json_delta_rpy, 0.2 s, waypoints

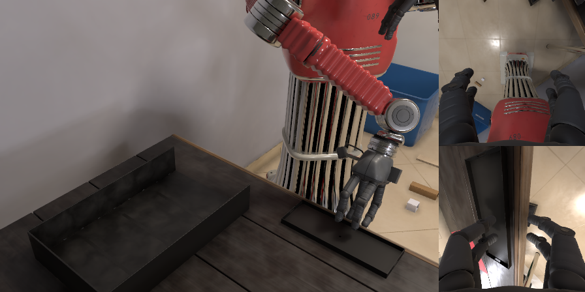R 645 -133 14, 37 -38 -85, -59 60 -53, 53, tips 18 -35 147, 18 35 146, -18 35 146, -18 -34 147. L 343 74 318, 0 0 -100, 0 -100 0, 126, tips 18 74 147, 18 -74 147, -18 -74 147, -18 74 147. Camera 1345 -476 660, -84 7 -54, 8 100 0

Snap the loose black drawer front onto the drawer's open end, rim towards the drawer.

{"right": {"position": {"x": -0.2, "y": 0.1, "z": -5.6}, "thumb": {"thumb_x": 0.0, "thumb_y": 0.0, "thumb_z": 0.1}, "index": {"index_x": 0.0, "index_y": 0.4, "index_z": -0.4}, "middle": {"middle_x": 0.0, "middle_y": 0.4, "middle_z": -0.4}, "ring": {"ring_x": 0.0, "ring_y": -0.8, "ring_z": -0.7}}}
